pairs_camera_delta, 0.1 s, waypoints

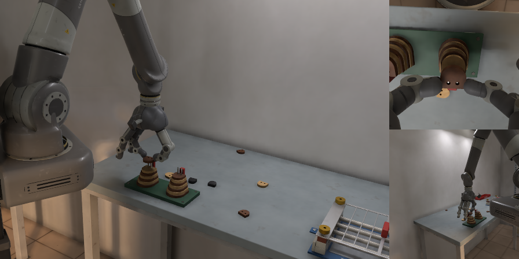R -140 88 1311, -5 94 35, -86 -21 47, 27, tips 0 -28 158, 30 95 176, 0 23 161, -30 96 175. Base. Camera 638, 5 -94 -35

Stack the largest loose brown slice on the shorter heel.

position x=+0 y=+9 z=+3 rotation rx=-0.1 ry=+0.5 rz=+0.3 grip=-14 thumb thumb_x=+0 thumb_y=+11 thumb_z=-5 index index_x=+0 index_y=+0 index_z=+0 middle middle_x=+0 middle_y=-17 middle_z=-8 ring ring_x=+0 ring_y=+0 ring_z=+0 | base forward=+0 left=+0 turn_left=+0.0
